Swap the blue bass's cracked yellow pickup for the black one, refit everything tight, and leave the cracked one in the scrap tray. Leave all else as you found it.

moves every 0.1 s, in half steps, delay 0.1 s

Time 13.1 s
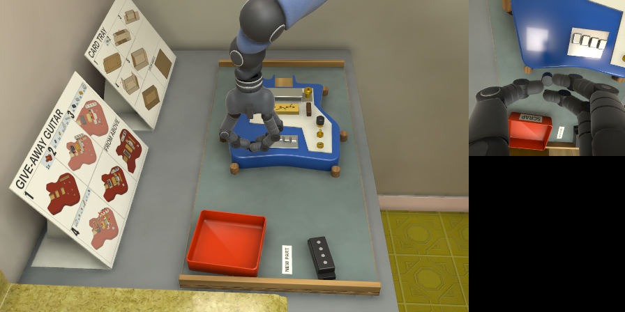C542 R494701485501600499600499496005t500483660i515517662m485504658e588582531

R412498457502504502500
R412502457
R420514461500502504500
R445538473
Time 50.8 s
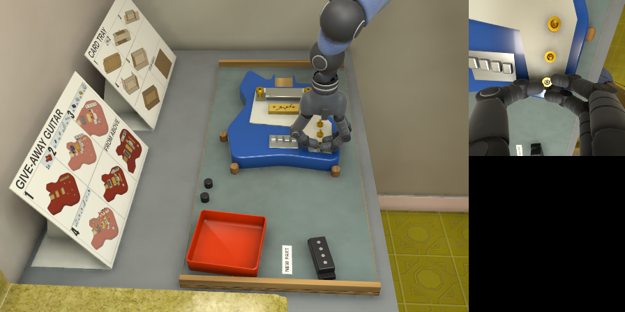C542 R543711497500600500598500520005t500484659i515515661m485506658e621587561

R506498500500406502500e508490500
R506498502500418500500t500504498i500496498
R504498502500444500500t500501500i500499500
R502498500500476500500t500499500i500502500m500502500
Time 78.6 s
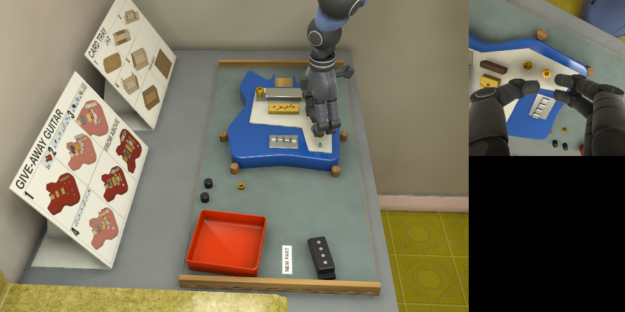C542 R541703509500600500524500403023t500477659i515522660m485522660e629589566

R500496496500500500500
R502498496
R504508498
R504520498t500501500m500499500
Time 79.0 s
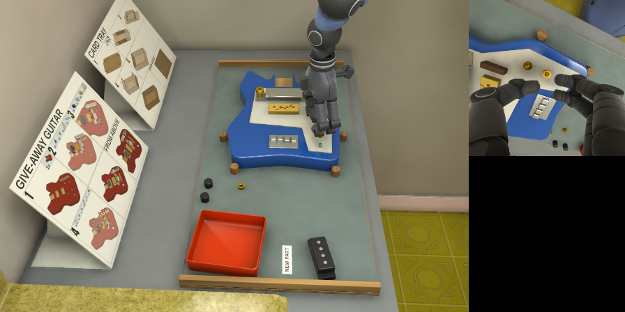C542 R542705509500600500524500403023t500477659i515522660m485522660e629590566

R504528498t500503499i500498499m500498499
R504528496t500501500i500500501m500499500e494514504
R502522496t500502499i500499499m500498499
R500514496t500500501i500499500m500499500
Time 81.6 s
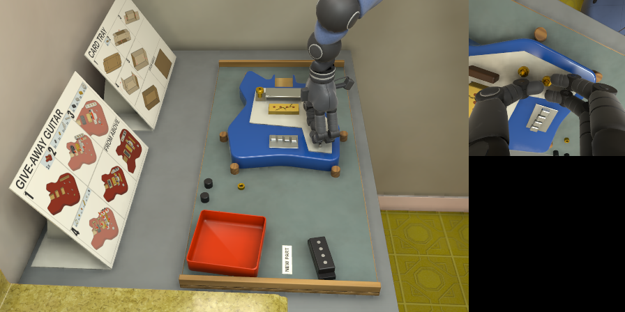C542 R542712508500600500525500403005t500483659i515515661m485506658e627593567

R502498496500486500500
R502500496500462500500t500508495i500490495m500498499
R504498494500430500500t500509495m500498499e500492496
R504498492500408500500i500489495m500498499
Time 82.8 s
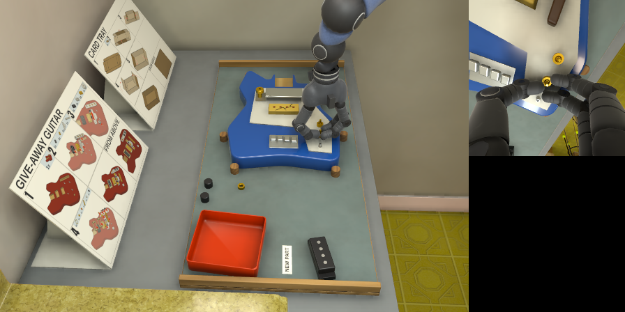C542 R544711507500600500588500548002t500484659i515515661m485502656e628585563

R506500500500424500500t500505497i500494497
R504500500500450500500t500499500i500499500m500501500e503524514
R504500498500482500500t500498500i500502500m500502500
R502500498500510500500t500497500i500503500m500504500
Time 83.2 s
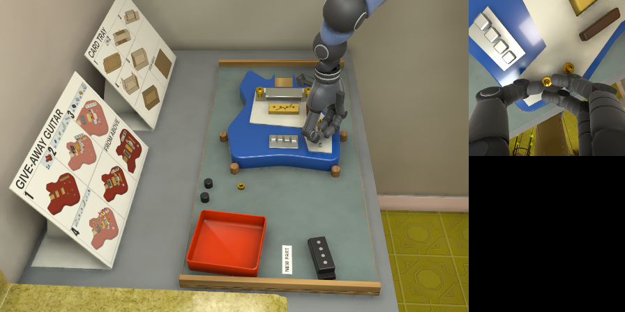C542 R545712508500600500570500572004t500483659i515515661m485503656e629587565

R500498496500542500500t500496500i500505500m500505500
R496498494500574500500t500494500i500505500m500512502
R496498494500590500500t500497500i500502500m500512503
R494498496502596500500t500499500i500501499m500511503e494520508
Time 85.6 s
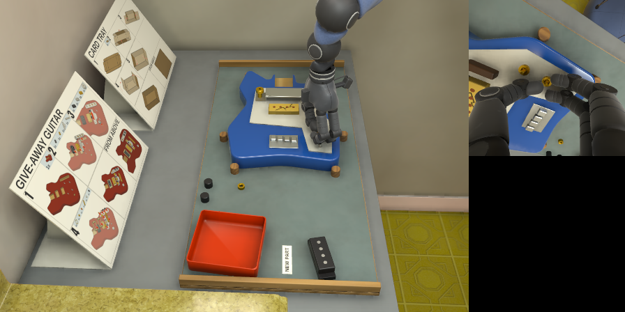C542 R542712508500600500552500415006t500483659i515515661m485508658e627594567

R506498492500406500500t500504498e500486494
R506498494500404500500t500505497i500493497m500499500e500488494
R506498494500404500500t500506497
R506498496500404502500
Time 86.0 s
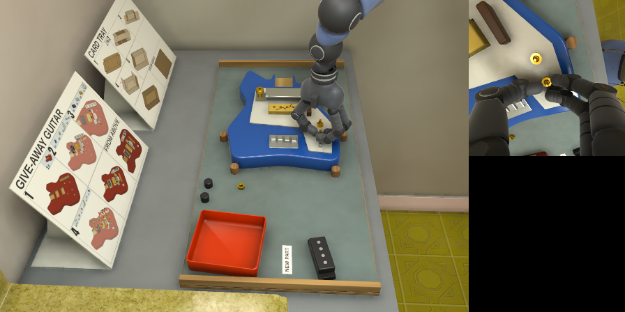C542 R543712507500600500596500470006t500483659i515515661m485507658e627590566

R506498496498406502500i500492496m500499499e506490498
R508498498498406500500
R508498498500406500500
R506498500500406500500e506490498
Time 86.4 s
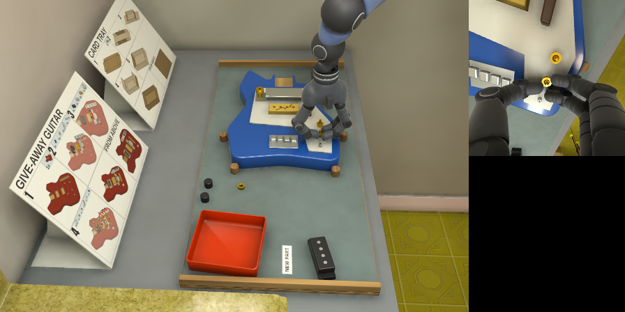C542 R544712507500600500591500540005t500483659i515515661m485506658e628588565

R506498500500412500500t500504498i500494498
R504498500500436500500t500501499i500498499
R504498498500464500500t500499500i500501500m500501500
R502498498500496500500t500497500i500503500m500503500e504500502
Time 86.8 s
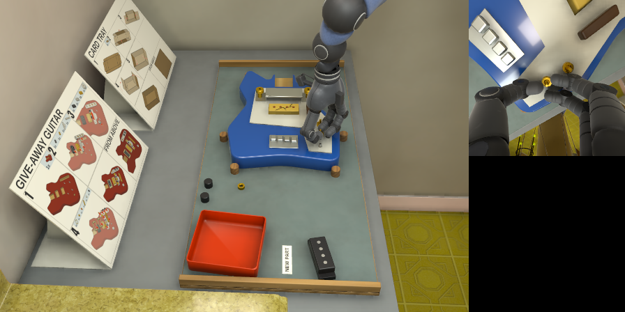C542 R545712508500600500569500573006t500483659i515515661m485506657e628586564

R500498496500526500500t500496500i500504500m500504500e500504502
R498496494500558500500t500495500i500505500m500506500
R496498494500584500500t500498500i500502500m500509502e498518508
R496498496502594500500m500508502
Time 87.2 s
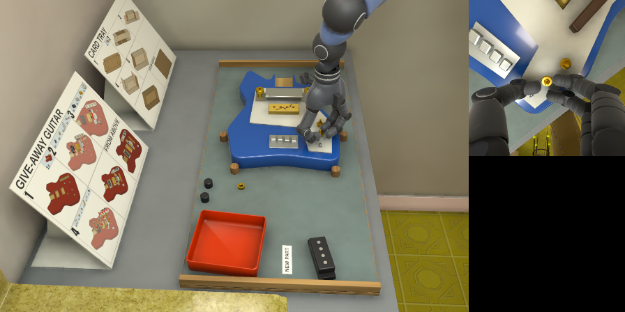C542 R544712507500600499595500533016t500478659i515519661m485514658e628587565

R494496496502596500500t500501500i500500499m500506502
R494498498502596500500e496518508
R494498500500596500500t500501500m500502501
R496496500500596500500e498516506
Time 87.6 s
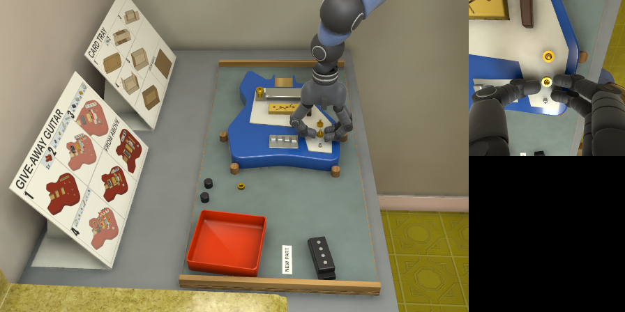C542 R543712507500600499592500462017t500479659i515519660m485518660e627590566

R496498500502596500500
R496496500502596500500
R498498502500594498500e500518508
R498498502500588500500t500505500i500495500m500495500
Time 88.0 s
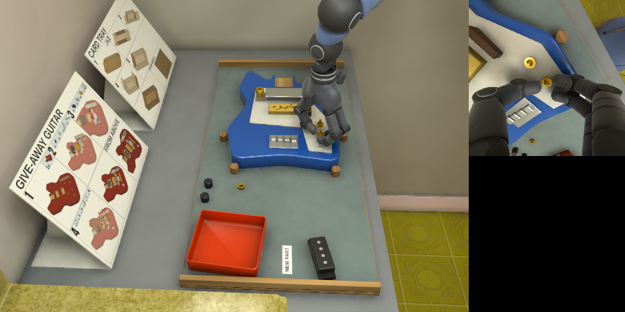C542 R542711508500600500552500415017t500479659i515519660m485518660e627593567

R498500498502560500500
R500500498502530500500t500505500i500495500
R500496498500512500500t500499500i500495500m500495500
Ri500499500m500495500
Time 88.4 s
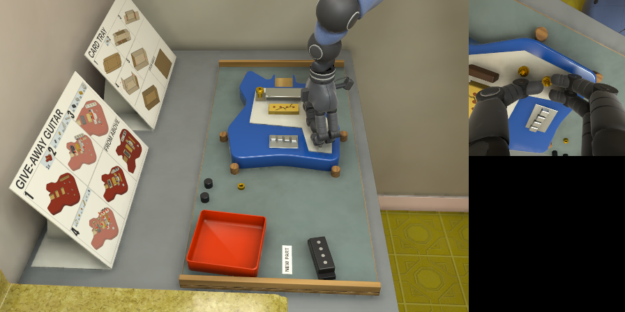C542 R542712508500600500524500403009t500482659i515515661m485513660e627595568

Rm500495500
Ri500501499m500495500
Rt500502499i500498499m500500499
R500498498500494500500t500505498i500495499m500499499
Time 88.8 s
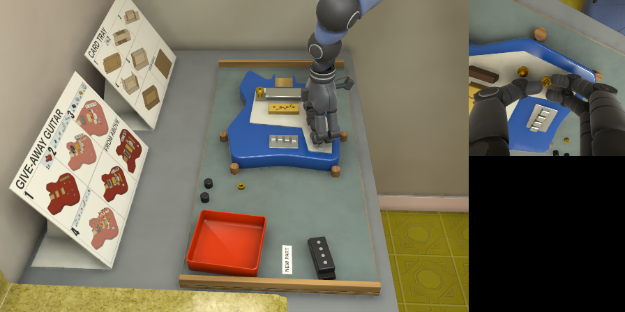C542 R542712508500600500524500403007t500482659i515515660m485508660e627595568

R502498496500484500500t500507497i500493498m500498498
R502496494500458500500e500492496
R504498494500426500500
R504498492500408500500t500507496i500492496e498488494
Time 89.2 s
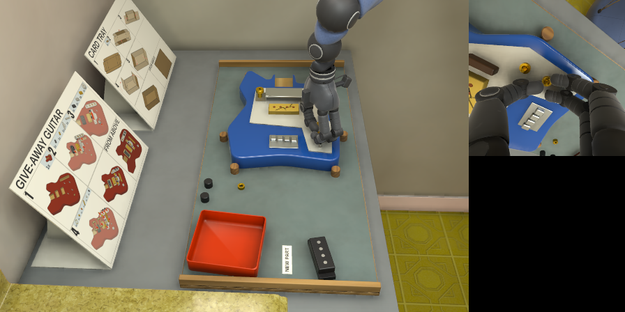C542 R542712508500600500561500421005t500483659i515515661m485507658e627593567

R506498492500404500500e500488496
R506498494500404502500t500506497m500499500e502490496
R508498496500406502500
R508498496498406500500e506490498
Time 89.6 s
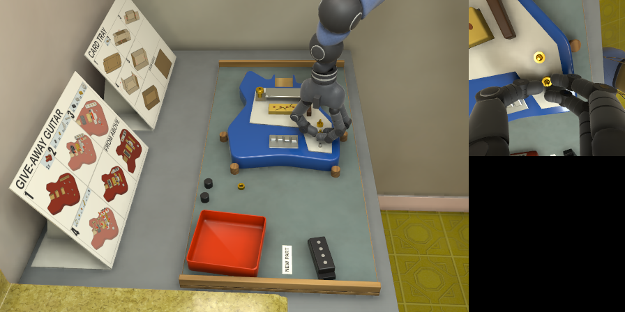C542 R543712507500600500596500472005t500483659i515515661m485506658e627590566

R508498498498406500500e504488496
R508498498500406500500e504490496
R508498500500404500500e504492498
R506498500500406500500i500493497e506490498
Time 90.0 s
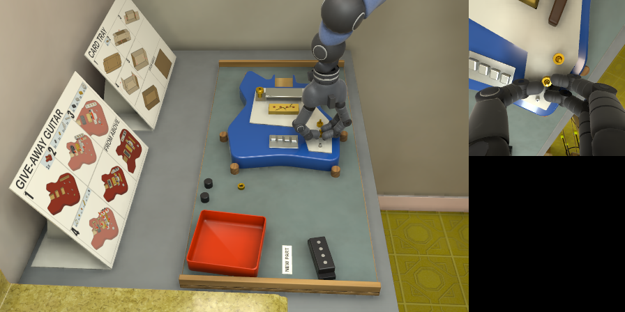C542 R545712507500600500587500550005t500483659i515515661m485506658e628587565

R506498500500426500500t500503499i500497499
R504498500500454500500t500499500i500501500
R502498498500486500500t500498500i500502500m500502500
R500498498500512500500t500496500i500504500m500504500
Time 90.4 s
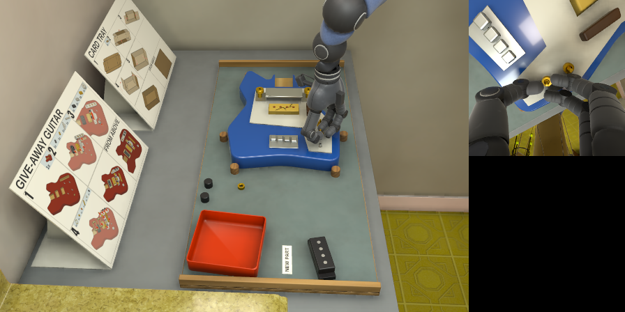C542 R545712508500600500570500571007t500482659i515516661m485506658e629585564

R498498496500544500500t500495500i500505500m500505500e500510506
R498498494500576500500t500497500m500510501
R496496494502592500500t500499500m500509502e496516508
R494496496502596500500i500500499m500508502
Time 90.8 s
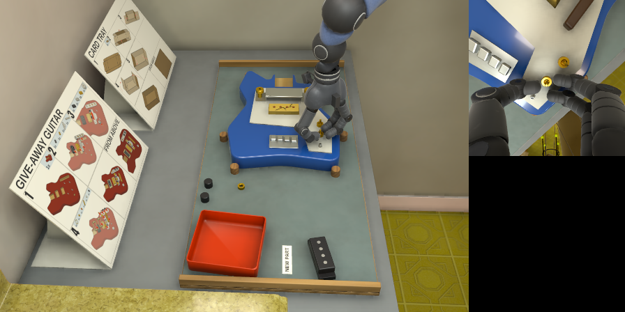C542 R544712507500600500595500531016t500478659i515520661m485515659e628588565

R494498496502598500500t500501500e494518506
R494500498500596500500
R494496500500594500500e498516506
R496496500502596500500
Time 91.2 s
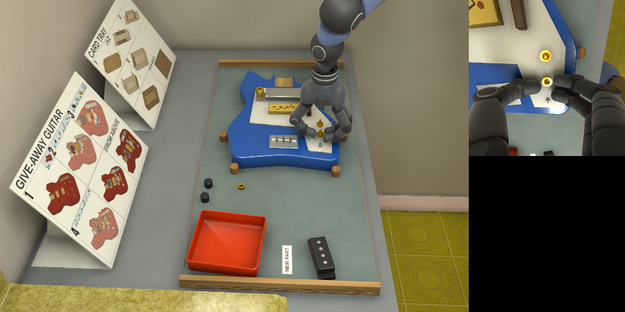C542 R543712508500600500588500452017t500479659i515519660m485519660e627591566

R496496500502596500500
R498498502500596500500e500518506
R498498502500594500500t500502500i500498500m500499500
R498498500500572500500t500506500i500495500m500496501
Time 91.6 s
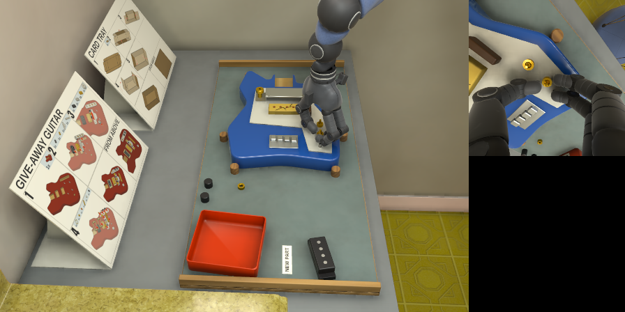C542 R542711508499600500536500407016t500480659i515518660m485518660e627594567

R498500498502542498500
R500498498502518498500t500505500i500495500m500495500
Rt500499500i500499500m500495500
Rm500495500
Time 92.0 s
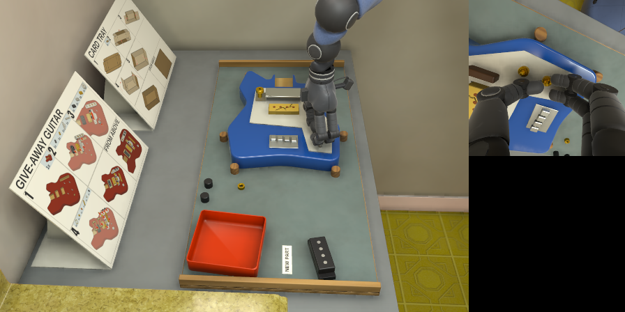C542 R542712509500600500524500403008t500483660i515515661m485513660e626595568

Rm500495500
Rt500501499m500498499
R502498498500492500500t500503498i500497499
R502496496500482502500t500504498m500500499
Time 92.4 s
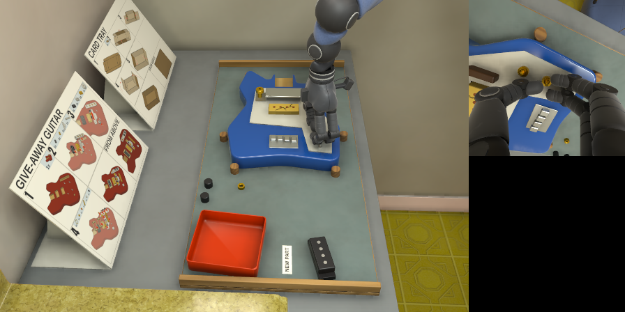C542 R542712508500600500526500404007t500483659i515515660m485509660e626595568

R502496494500456502500m500499499e502494498
R504498494500424500500i500496498
R504498492500406500500t500504498e500488496
R506498492498404500500t500505498i500495498m500498500e502488496
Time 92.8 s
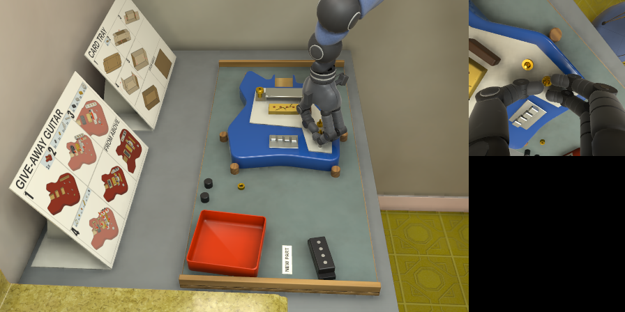C542 R542712508500600500576500434006t500483659i515515660m485509659e627592567

R506498494498406500500e504488496
R508498496500404500500i500494497m500498499
R508498496500404500500t500506497
R508498498498406500500i500493497e506490498
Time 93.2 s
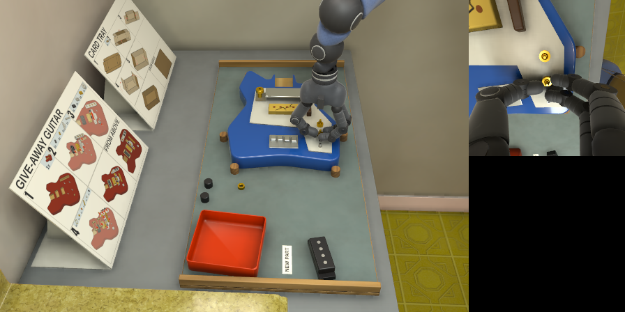C542 R544712507500600500600500500005t500484659i515515661m485507658e627589565

R508498498498406502500e508486496
R508498500500406502500m500499500
R508498502500406500500t500505498i500494497
R506498500500426500500t500502499i500497499
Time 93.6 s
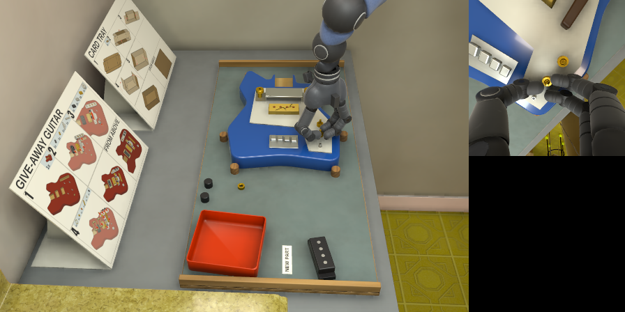C542 R545711508500600500577500564004t500484659i515515661m485506658e628586564

R504498500500456500500t500499500i500501500m500501500e502496500
R502498498500488500500t500498500i500502500m500503500
R500498496500516500500t500497500i500504500m500505500
R498498496500550500500t500495500i500505500m500505500
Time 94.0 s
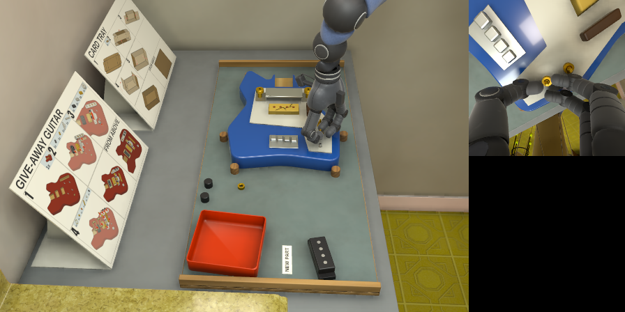C542 R545712508500600500576500566010t500481659i515517661m485509658e629586564

R496498496500580500500t500497500m500509501e500514506
R496498496502592500500i500501500m500508502
R496496496502596500500m500507502
R494496496502596500500i500499499e496520508
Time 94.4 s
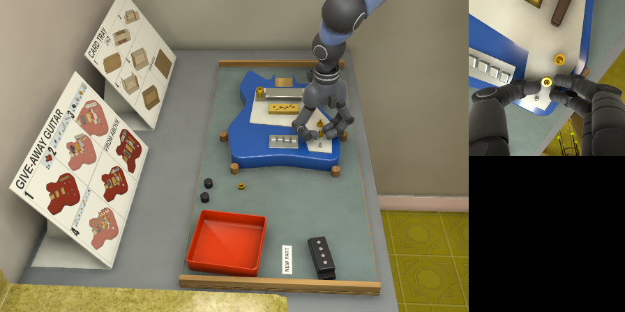C542 R544712507500600500599500511017t500479659i515520661m485517659e628589565

R494498498500594500500
R494498498500596498500e496516506
R496498500502596498500
R496496500502596500500
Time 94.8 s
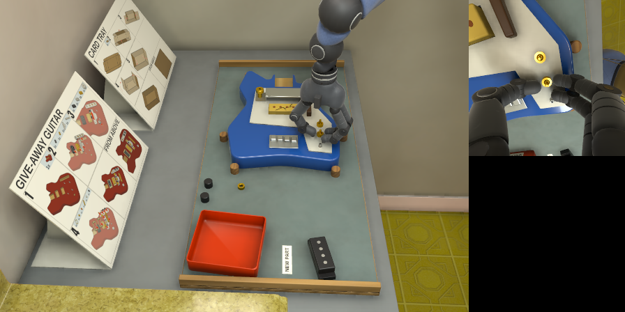C542 R543712507500600500582500443018t500479659i515519660m485518660e627592566

R498498502502596500500e501518510
R498498504500594500500t500503500i500498500m500498500
R496498500500570500500t500506499i500495500m500496500
R500500498502538500500t500506500m500495500
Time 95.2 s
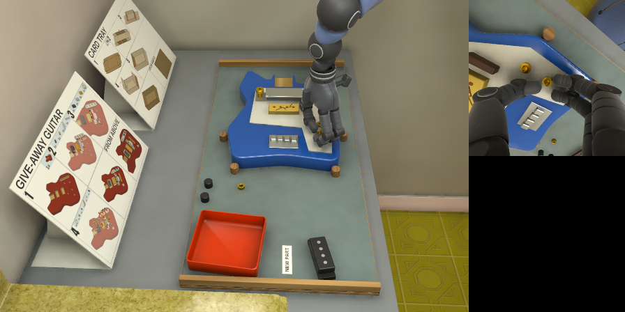C542 R542712508500600499531500405013t500481659i515517660m485517660e627595568

R500496498502516500500i500495500m500495500e498498498
Rt500499500i500499500m500495500
Ri500500499m500495500
Ri500500499m500495500
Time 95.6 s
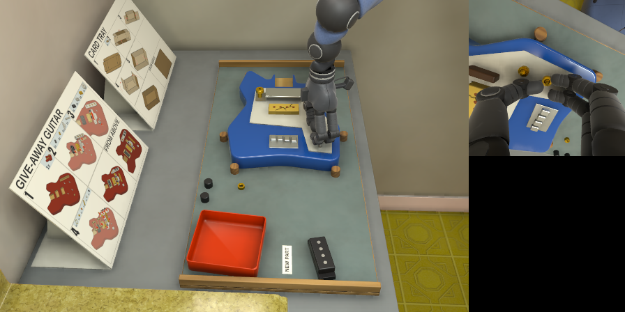C542 R542712508500600500524500403009t500482659i515515660m485511660e627594567

Rt500501499i500499499m500499500
R502498496500492500500t500503498i500497499m500500499
R502498496500480500500t500505497i500495498m500499498
R502498494500452500500t500507497i500494498m500497498
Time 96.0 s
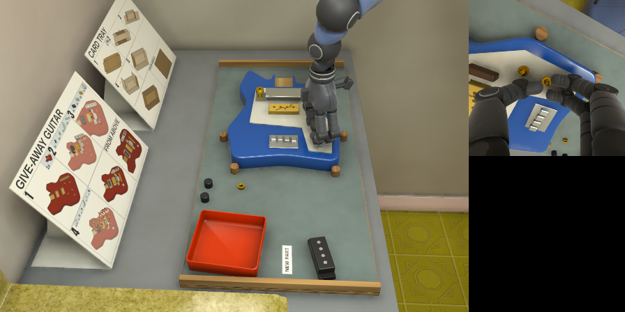C542 R542712508500600500535500406007t500483658i515515660m485509659e627594567

R504498494500420500500e500492496
R506498492498406500500
R506498492498404500500i500493497e502488496
R508498494500404502500e504488496
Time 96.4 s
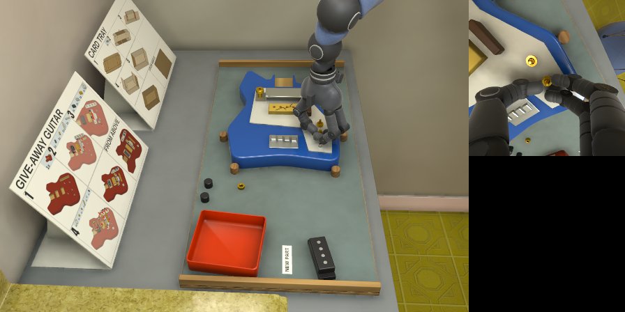C542 R542711507500600499582499443006t500483659i515516660m485507658e627591566

R508498496500406502500e506490498
R508498496500406500500e504492498
R508498498500406500500e504490498
R508498500498404500500e506490498
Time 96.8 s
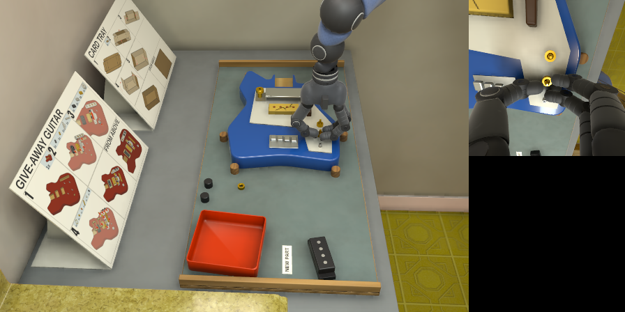C542 R544711507500600500598500520005t500483659i515516660m485507658e628588565

R508498500498406500500e506492498
R506498502500410502500t500505498i500495498e506492498
R504498502500430502500t500502499i500498499
R504498500500458500500t500499500i500501500m500501500
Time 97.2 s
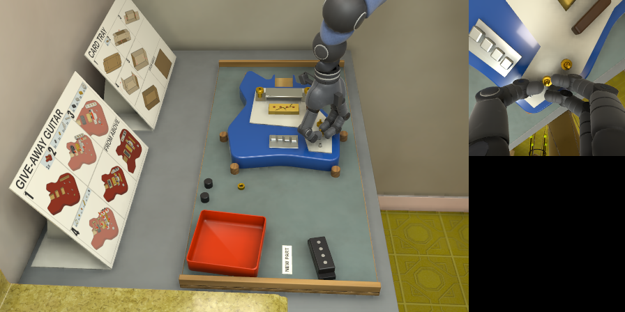C542 R545711508500600500571500571006t500483659i515516660m485507658e629585564

R502498500500492500500t500498500i500502500m500502500
R500498498500520500500t500496500i500504500m500504500
R498498494500552500500t500495500i500505500m500505500e498510504
R496498494502580500500i500502500
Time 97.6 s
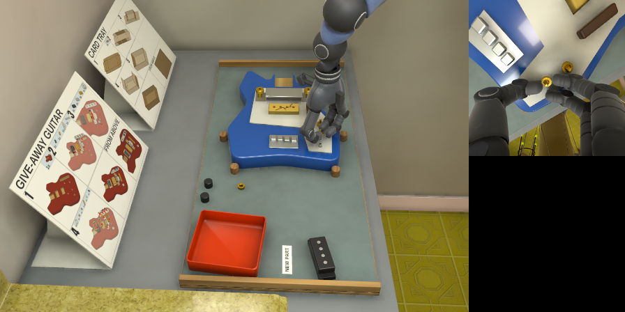C542 R545712508500600499581500559012t500480659i515519660m485510658e629586565

R494496494502594500500t500499500m500508501
R494496496500596500500m500507502e496518506
R496498498500594500500t500501500m500506502
R496498498502594500500
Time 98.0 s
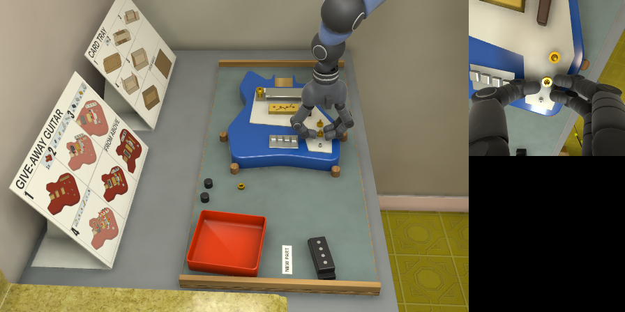C542 R544712507500600500600500492018t500479659i515519660m485517659e628589566

R494498498502596498500e494516506
R494496500500596498500
R496496500500594500500e500518508
R498498502502594500500
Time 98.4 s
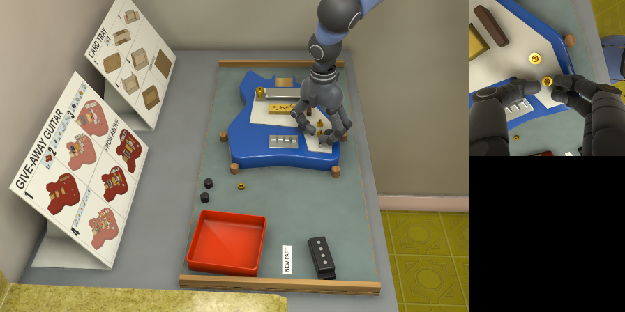C542 R542712508500600500569500428018t500479659i515519660m485518660e627593567

R498498502502592500500t500505500i500496500m500497501e500514506
R498500500500568500500t500506500i500495500m500496501
R500498500500536500500i500495500m500495501
R502496498500514500500t500504500i500494500m500494500
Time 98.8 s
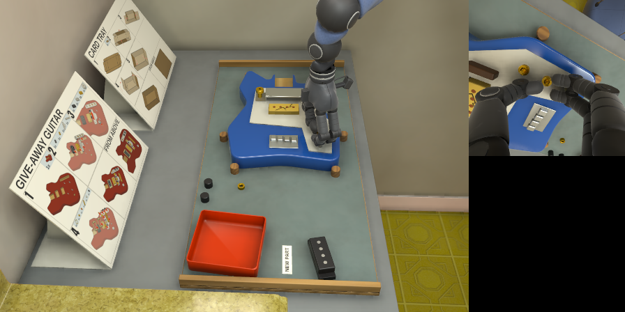C542 R542712509500600500525500403009t500483659i515515661m485514661e627595568

Rt500499499i500499499m500494499
R502498496m500494499
Rt500501498i500498498m500499499
R502498498502498500500t500504498i500496499m500499499
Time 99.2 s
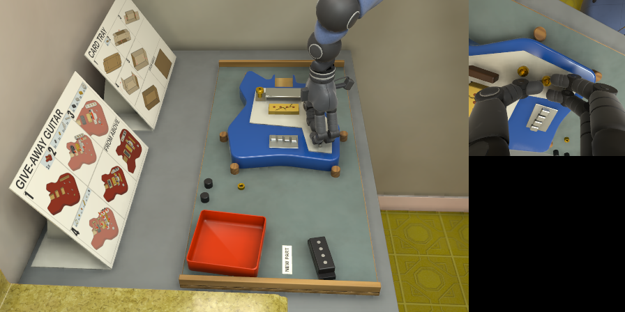C542 R542712508500600499524500403007t500482659i515515660m485509660e627595568

R502496498502490500500t500507497i500494498m500498498
R502496496500478500500
R504498496500450500500t500507497i500493497m500497499
R506498494500420500500t500507496e500490496
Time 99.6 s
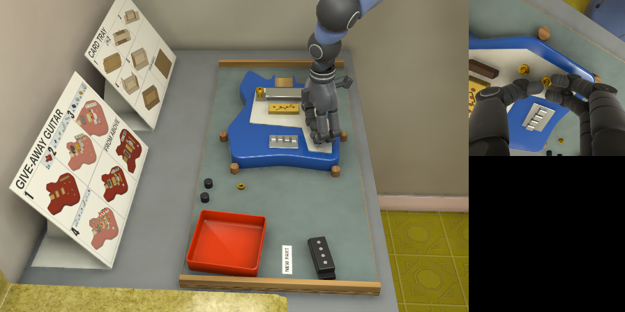C542 R542712508500600500543500410005t500484659i515515661m485507658e627594567

R506498492500404500500i500492496
R506498492498402500500e502488496
R508498494498404500500e504490496
R508498496500404500500e504490498
